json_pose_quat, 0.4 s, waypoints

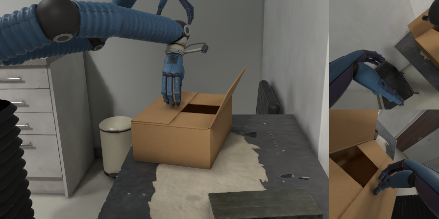R 811 86 151, 0 0 -100, -14 -99 0, 30, tips 14 19 145, 23 64 142, 6 64 142, -11 65 138. L 767 438 373, 0 0 -100, -100 0 0, 116, tips 15 27 139, 23 -111 142, 6 -111 142, -10 -112 137. Camera 938 -1193 556, -13 94 -32, 99 12 -4
{"right": {"position": [0.811, 0.086, 0.151], "rotation": [0.002, 0.998, -0.069, -0.001], "gripper": 0.030, "thumb": [0.014, 0.019, 0.145], "index": [0.023, 0.064, 0.142], "middle": [0.006, 0.064, 0.142], "ring": [-0.011, 0.065, 0.138]}, "left": {"position": [0.767, 0.438, 0.373], "rotation": [0.001, 0.707, -0.707, 0.000], "gripper": 0.116, "thumb": [0.015, 0.027, 0.139], "index": [0.023, -0.111, 0.142], "middle": [0.006, -0.111, 0.142], "ring": [-0.010, -0.112, 0.137]}}

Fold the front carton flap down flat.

{"right": {"position": [0.906, 0.034, 0.244], "rotation": [-0.010, 0.999, 0.020, 0.048], "thumb": [0.015, 0.018, 0.145], "ring": [-0.011, 0.064, 0.138]}, "left": {"position": [0.767, 0.438, 0.372]}}
